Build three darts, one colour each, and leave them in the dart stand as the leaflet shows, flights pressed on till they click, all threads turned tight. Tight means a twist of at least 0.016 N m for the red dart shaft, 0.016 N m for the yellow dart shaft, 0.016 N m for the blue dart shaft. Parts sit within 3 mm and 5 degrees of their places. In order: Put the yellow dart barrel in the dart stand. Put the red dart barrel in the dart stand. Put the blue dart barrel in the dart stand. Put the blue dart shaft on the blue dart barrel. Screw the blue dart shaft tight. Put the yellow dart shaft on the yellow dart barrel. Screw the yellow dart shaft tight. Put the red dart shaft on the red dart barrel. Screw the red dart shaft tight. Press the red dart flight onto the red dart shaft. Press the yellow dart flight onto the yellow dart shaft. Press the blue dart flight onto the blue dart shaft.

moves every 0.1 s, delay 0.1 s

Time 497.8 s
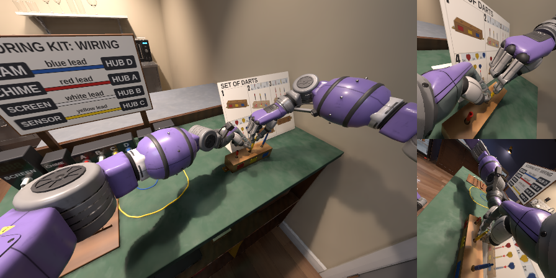C538 R543578352481598500403482482000t507536625i524557625m507545570r490541562e605536294 L539587354581559491489500401000t513458623i517451625m506456568r490459560e447551279 E476538

Rt504508499i498492499
Rt508509498i495490497
Rt509505499i496493498
Ri497496498
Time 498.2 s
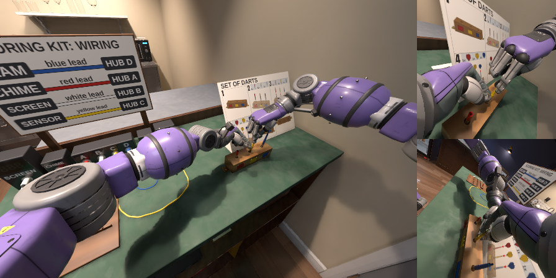C538 R543578352481598500403482482000t508542624i522551625m507545570r490541562e605536294 L539587354581559491489500401000t513458623i517451625m506456568r490459560e447551279 E476538

Rt508505499
hold
Rt509506498i498495498
Ri498494497
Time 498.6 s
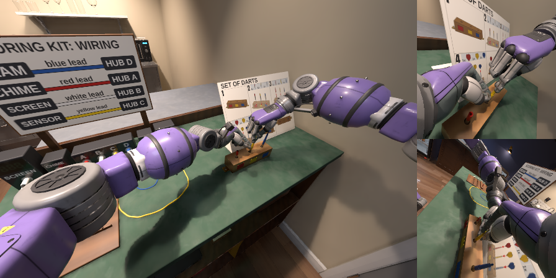C538 R543578352481598500403482482000t509541624i520552625m507545570r490541562e605536294 L539587354581559491489500401000t513458623i517451625m506456568r490459560e447551279 E476538

Rt509507497
Rt510508497i499493497
hold
Rt508508498
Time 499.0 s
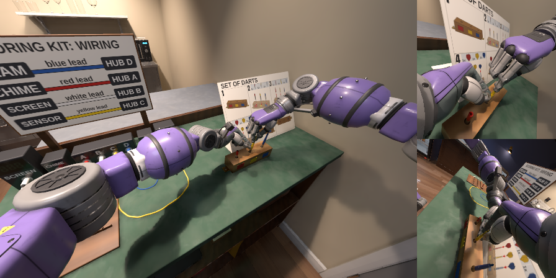C538 R543578352481598500403482482000t509540623i518553625m507545570r490541562e605536294 L539587354581559491489500401000t513458623i517451625m506456568r490459560e447551279 E476538

Rt506503499i499497498
Rt506496500i499504500
Rt506493501i499506501
hold
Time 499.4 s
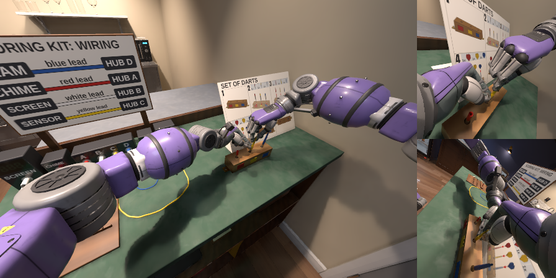C538 R543578353481598500403482482000t512537624i516555625m507545570r490541562e605536294 L539587354581559491489500401000t513458623i517451625m506456568r490459560e447551279 E476538

Rt501497500i500503500
hold
Rt499500500
Rt500500501
Rm500500502r500500502
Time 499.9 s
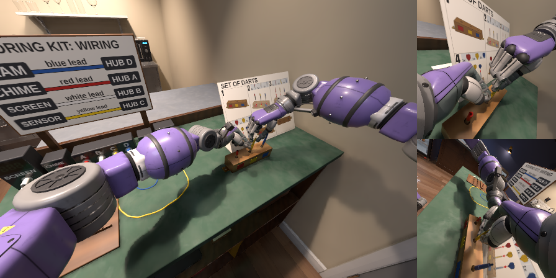C538 R543578352481598500403482482004t515533624i516559625m507545570r490541562e605536294 L539587354581559491489500401000t513458623i517451625m506456568r490459560e447551279 E476538

Rm499500502r500499504
Rt500499500i499502501m499500502
R501501499505498502500t500498500i499503501m500500502
R501501498512495504500i499502500
R502501497516493505500m500499501
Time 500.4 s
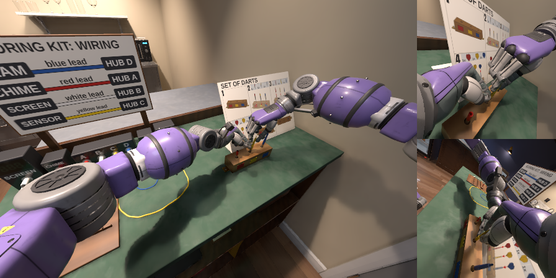C538 R543578352480598503404481481006t515532625i516561626m506545572r490540566e606535293 L539587354581559491489500401000t513458623i517451625m506456568r490459560e447551279 E476538

R502501496517493505500m500499501
R502502497517493505500
R502502497517493505500
R502502497517493505500
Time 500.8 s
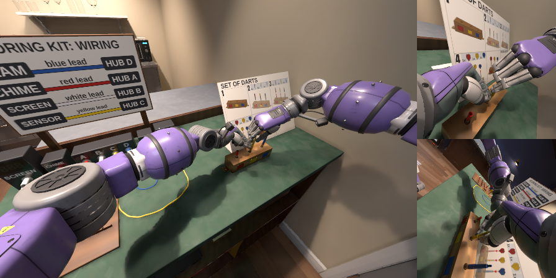C538 R543578352473593524408481467006t515531625i515562625m506544574r490540566e611534287 L539587354581559491489500401000t513458623i517451625m506456568r490459560e447551279 E476538

R502501497517493505500
R502502498518493506500
R502502498517493506500
R502502498517493505500
